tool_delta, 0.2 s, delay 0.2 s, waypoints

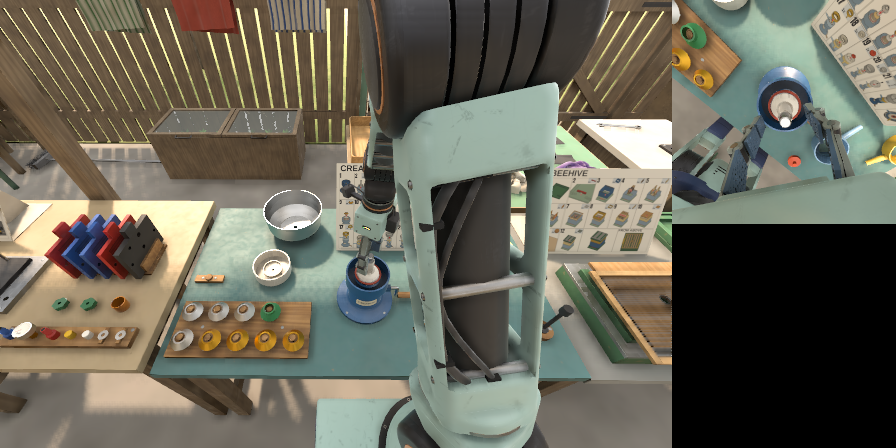R 85 564 420, 0 100 0, 49 0 87, 70. Base. Camera 766, 0 73 69, 100 0 0

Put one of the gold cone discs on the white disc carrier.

R532436476500502499500 B500500500
